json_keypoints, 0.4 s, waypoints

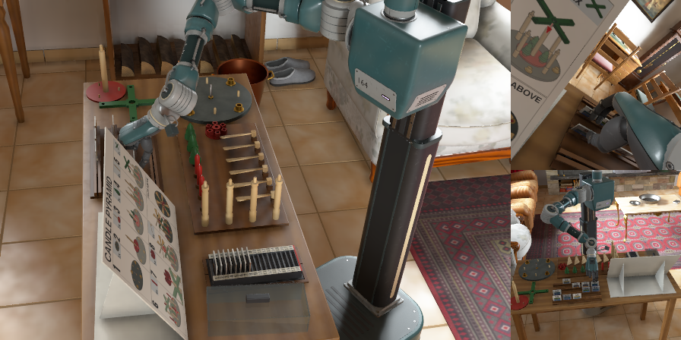R 556 -347 82, 6 -3 -100, 88 -47 7, 20, tips 15 29 124, 24 64 125, 6 65 125, -10 40 66, -21 39 60. Base. Camera 1134 878 1155, -48 -61 -63, -81 59 5
{"arm": {"points": [548.6, -342.7, 201.8, 538.3, -337.1, 80.7, 573.7, -356.2, 83.5], "thumb": [14.8, 29.1, 124.5], "index": [23.6, 64.1, 125.0], "middle": [5.9, 64.8, 125.4], "ring": [-9.7, 39.7, 66.4], "little": [-21.1, 38.7, 60.0]}, "base": [0.0, 0.0, 0.000]}

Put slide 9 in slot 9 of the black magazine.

{"arm": {"points": [548.1, -342.7, 194.2, 541.5, -339.1, 73.4, 569.2, -354.2, 75.6], "thumb": [14.8, 34.1, 124.5], "index": [23.6, 60.1, 125.0], "middle": [5.9, 59.8, 125.4], "ring": [-9.8, 39.7, 66.3], "little": [-20.8, 38.7, 60.1]}, "base": [0.0, -0.1, 0.000]}
